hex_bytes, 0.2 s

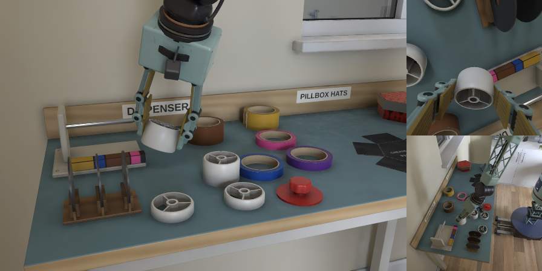R -84 257 751, -22 89 40, -94 -30 15, 72. Camera 350, 0 34 94, 100 0 0

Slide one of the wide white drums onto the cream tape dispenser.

7147FB81077597EA70A55
